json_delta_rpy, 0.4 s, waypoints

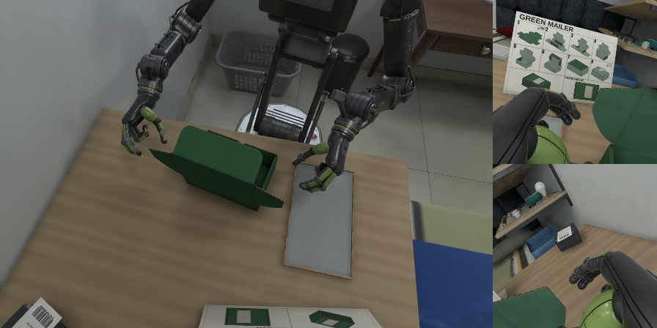R 628 -237 171, 55 72 -43, 79 -61 0, 57, tips 15 11 124, 23 82 126, 6 83 125, -10 41 66, -22 39 60. L 549 161 168, 51 -63 -59, -83 -54 -15, 57, tips 15 -11 124, 24 -83 125, 7 -83 125, -10 -40 66, -21 -39 59. Base. Camera 885 134 798, -43 -16 -89, -38 92 2

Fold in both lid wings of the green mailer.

{"right": {"position": {"x": 0.0, "y": -0.2, "z": -0.1}, "thumb": {"thumb_x": 0.1, "thumb_y": 0.3, "thumb_z": 0.8}, "index": {"index_x": 0.0, "index_y": 0.1, "index_z": 0.0}, "middle": {"middle_x": 0.0, "middle_y": -0.4, "middle_z": 0.0}, "little": {"little_x": 0.3, "little_y": 0.0, "little_z": 0.1}}, "left": {"position": {"x": 40.8, "y": 3.8, "z": 5.5}, "rotation": {"roll": -14.2, "pitch": 0.7, "yaw": 8.8}, "grip": 0.60, "thumb": {"thumb_x": 0.1, "thumb_y": 0.2, "thumb_z": 0.0}, "index": {"index_x": 0.0, "index_y": -0.2, "index_z": 0.0}, "middle": {"middle_x": 0.0, "middle_y": -0.2, "middle_z": 0.0}, "ring": {"ring_x": -0.1, "ring_y": 0.1, "ring_z": -0.6}, "little": {"little_x": 0.5, "little_y": -0.1, "little_z": -0.6}}, "base": {"forward": 0.2, "left": -0.1, "turn_left": 0.0}}
